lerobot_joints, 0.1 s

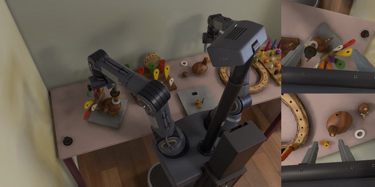R joints -12 31 -33 84 -8 63 15, 499 -357 197, -1 -7 -100, 48 88 -7, 46. L joints 80 -8 58 95 -12 82 -20, 344 381 340, 0 0 -100, 0 100 0, 110. Torso joints 526. Base. Camera -413 538 1318, 55 -25 -79, -42 -91 0
{"right_j1.pos": -11.7, "right_j2.pos": 31.0, "right_j3.pos": -33.0, "right_j4.pos": 84.2, "right_j5.pos": -7.8, "right_j6.pos": 62.7, "right_j7.pos": 15.2, "right_grip.pos": 41, "left_j1.pos": 79.5, "left_j2.pos": -7.5, "left_j3.pos": 58.4, "left_j4.pos": 94.7, "left_j5.pos": -12.3, "left_j6.pos": 82.2, "left_j7.pos": -20.0, "left_grip.pos": 100, "t1.pos": 525.8, "forward.pos": 0.0, "left.pos": 0.0, "turn_left.pos": 0.0}

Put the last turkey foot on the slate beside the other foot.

{"right_j1.pos": -3.4, "right_j2.pos": 36.0, "right_j3.pos": -28.8, "right_j4.pos": 77.5, "right_j5.pos": -5.4, "right_j6.pos": 62.1, "right_j7.pos": 2.2, "right_grip.pos": 41, "left_j1.pos": 79.5, "left_j2.pos": -7.6, "left_j3.pos": 58.5, "left_j4.pos": 94.7, "left_j5.pos": -12.4, "left_j6.pos": 82.2, "left_j7.pos": -20.0, "left_grip.pos": 100, "t1.pos": 525.8, "forward.pos": -0.1, "left.pos": 0.0, "turn_left.pos": 0.0}
